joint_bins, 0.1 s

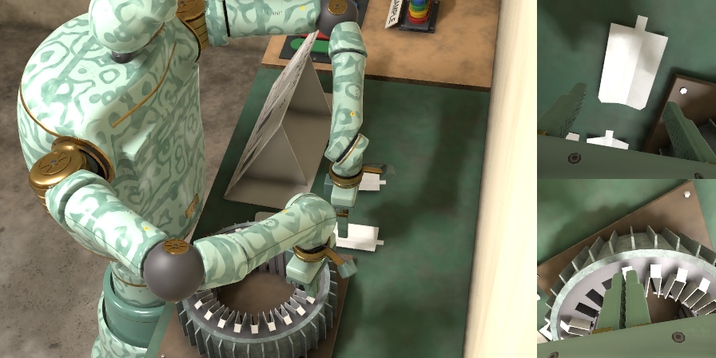R joints 107 30 -114 101 -108 82 -128, 469 -130 138, 0 1 -100, -13 -99 -1, 2. L joints 98 29 -118 101 106 -74 103, 450 133 54, 0 0 -100, 15 -99 0, 82. Torso joints 342. Base. Camera 824 -1024 1448, -30 63 -72, 93 37 -6

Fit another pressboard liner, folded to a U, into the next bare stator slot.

128 128 128 128 128 128 128 14 121 126 127 122 122 132 126 189 128 128 128 128
